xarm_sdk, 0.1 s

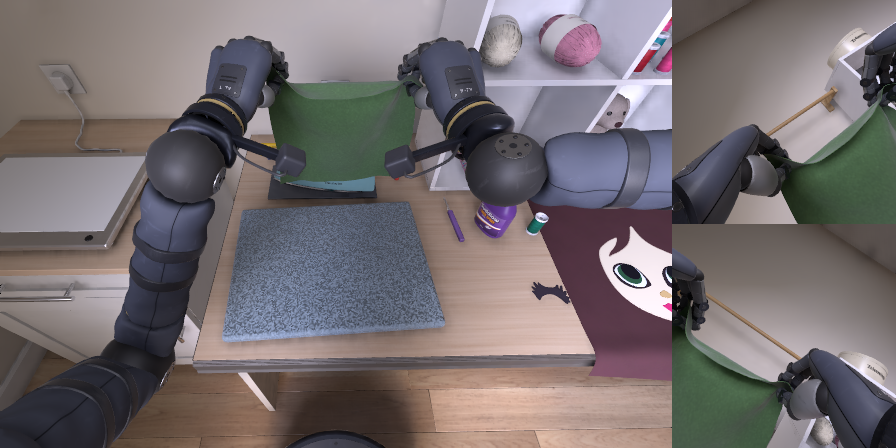R 587 -108 1141, 83 18 -53, 52 11 85, 0, tips 16 48 121, 23 58 126, 4 53 124, -13 50 122, -27 52 109. L 590 84 1141, 83 -20 -53, -51 13 -85, 0, tips 16 -49 120, 20 -58 126, 4 -54 124, -13 -52 122, -27 -53 110. Base. Head 0 50. Camera 127 0 1367, 64 0 -77, 0 -100 0
right.set_servo_cartesian([586.6, -107.5, 1141.0, 121.9, -0.1, 102.4])
right.set_gripper_position(0)
right.move_thumb(15.8, 48.3, 120.8)
right.move_index(23.0, 57.7, 126.2)
right.move_middle(3.8, 53.3, 124.3)
right.move_ring(-12.8, 49.8, 121.7)
right.move_little(-27.3, 51.9, 109.1)
left.set_servo_cartesian([590.3, 84.3, 1141.4, -121.8, 0.1, -103.8])
left.set_gripper_position(0)
left.move_thumb(16.0, -49.2, 120.0)
left.move_index(20.0, -57.8, 125.7)
left.move_middle(3.8, -53.8, 123.8)
left.move_ring(-12.9, -51.7, 122.0)
left.move_little(-27.2, -53.4, 109.6)
base.move(0.0, 0.0, 0.0)
head.move(0.0, 50.1)

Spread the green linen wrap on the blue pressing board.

right.set_servo_cartesian([586.8, -108.6, 1140.8, 121.9, -0.1, 102.4])
right.move_thumb(17.8, 65.8, 112.0)
right.move_index(20.1, 40.1, 119.1)
right.move_middle(4.0, 48.1, 121.2)
right.move_ring(-12.7, 49.7, 121.7)
right.move_little(-27.4, 51.8, 109.1)
left.set_servo_cartesian([590.5, 83.2, 1141.2, -121.7, 0.2, -103.7])
left.move_thumb(18.3, -63.4, 112.3)
left.move_index(19.8, -42.5, 119.3)
left.move_middle(4.3, -49.1, 121.5)
left.move_little(-27.3, -53.3, 109.6)
base.move(0.0, 0.0, 1.4)
head.move(0.0, 50.0)
